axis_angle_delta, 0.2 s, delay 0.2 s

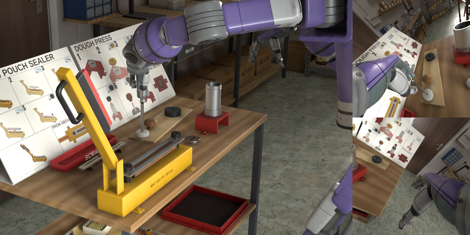R 372 -196 174, 0 0 -100, 100 0 0, 96, tips 15 -12 123, 21 106 124, 4 106 125, -13 107 122. L 554 273 140, 7 -8 -99, -64 76 -11, 24, tips 15 -27 124, 24 -66 125, 6 -67 125, -10 -40 66. Base. Camera -506 1616 737, 53 -77 -36, -82 -57 1

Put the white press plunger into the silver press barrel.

right position: 0.0 0.0 0.0
left position: 0.0 0.0 -1.7; rotation: 0.25 -0.89 0.38 0.1; gripper: 1.1; thumb: 0.0 -0.6 0.0; index: 0.0 0.7 0.0; middle: 0.0 0.7 0.0; ring: 0.0 0.0 0.0
base: 0.0 0.0 0.0
